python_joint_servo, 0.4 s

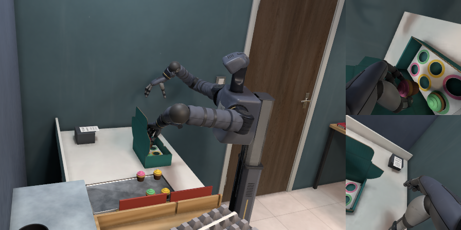R joints 69 71 -40 125 73 -94 46, 465 -308 316, 0 0 -100, 100 0 0, 96, tips 15 -12 123, 21 106 124, 4 106 125, -13 107 122, -28 104 102. L joints 101 18 -116 110 51 -41 30, 490 -55 122, 39 13 -91, -21 98 5, 24, tips 15 -19 124, 15 -73 125, 6 -44 68, -10 -42 60, -22 -40 55. Torso joints 747. Base. Camera 567 1614 932, -11 -93 -36, -99 8 10
right.servo_j([1.212, 1.233, -0.701, 2.183, 1.277, -1.649, 0.802])
right.gripper.move(0.096)
right.move_thumb(0.015, -0.012, 0.123)
right.move_index(0.021, 0.106, 0.124)
right.move_middle(0.004, 0.106, 0.125)
right.move_ring(-0.013, 0.107, 0.122)
right.move_little(-0.028, 0.104, 0.102)
left.servo_j([1.761, 0.306, -2.020, 1.925, 0.889, -0.710, 0.518])
left.gripper.move(0.024)
left.move_thumb(0.015, -0.019, 0.124)
left.move_index(0.015, -0.073, 0.125)
left.move_middle(0.006, -0.044, 0.068)
left.move_ring(-0.010, -0.042, 0.060)
left.move_little(-0.022, -0.040, 0.055)
torso.move(0.747)
base.move(0.000, 0.000, 0.000)

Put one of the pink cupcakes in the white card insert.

right.servo_j([1.221, 1.238, -0.718, 2.188, 1.277, -1.640, 0.809])
left.servo_j([1.651, 0.119, -2.039, 1.591, 1.100, -0.461, 0.126])
left.gripper.move(0.009)
left.move_thumb(0.015, -0.023, 0.124)
left.move_index(0.015, -0.069, 0.124)
left.move_little(-0.021, -0.040, 0.055)
torso.move(0.749)
base.move(0.000, 0.000, -0.001)
